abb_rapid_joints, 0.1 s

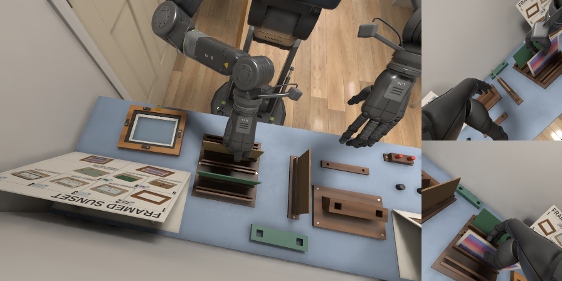R joints 59 14 -65 92 28 -83 53, 528 16 894, 0 0 -100, 98 19 0, 21, tips 15 29 125, 24 65 125, 6 65 125, -10 40 66, -21 39 60. L joints 36 51 -22 135 45 -102 47, 399 247 992, 0 0 -100, -100 0 0, 96, tips 15 12 123, 21 -106 124, 4 -106 125, -13 -107 122, -28 -104 102. Torso joints 309. Base. Camera 735 -5 1446, -33 -12 -94, -35 94 1
T_ROB_R: MoveAbsJ [59.0,13.8,-64.8,91.8,27.7,-83.1,53.2], vmax, fine, tool0;
T_ROB_R: g_MoveTo 20.8;
T_ROB_R: Set_thumb [15.2,29.2,124.7];
T_ROB_R: Set_index [23.6,64.9,125.3];
T_ROB_R: Set_middle [6.1,65.2,125.1];
T_ROB_R: Set_ring [-9.8,39.9,66.5];
T_ROB_R: Set_little [-21.4,38.6,60.0];
T_ROB_L: MoveAbsJ [35.5,50.5,-22.5,135.2,45.0,-102.0,47.4], vmax, fine, tool0;
T_ROB_L: g_MoveTo 96.0;
T_ROB_L: Set_thumb [15.1,12.0,123.1];
T_ROB_L: Set_index [21.1,-105.7,124.2];
T_ROB_L: Set_middle [4.0,-106.2,125.3];
T_ROB_L: Set_ring [-12.5,-106.9,121.5];
T_ROB_L: Set_little [-28.1,-104.4,102.2];
Set_torso [308.7];
Set_base [0.0,0.0,0.0];

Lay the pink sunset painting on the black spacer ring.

T_ROB_R: g_MoveTo 11.4;
T_ROB_R: Set_thumb [15.2,34.8,124.7];
T_ROB_R: Set_index [23.6,59.9,125.3];
T_ROB_R: Set_middle [6.1,60.2,125.1];
T_ROB_R: Set_ring [-9.9,39.9,66.5];
T_ROB_R: Set_little [-21.2,38.6,60.1];
Set_base [0.0,0.1,0.0];
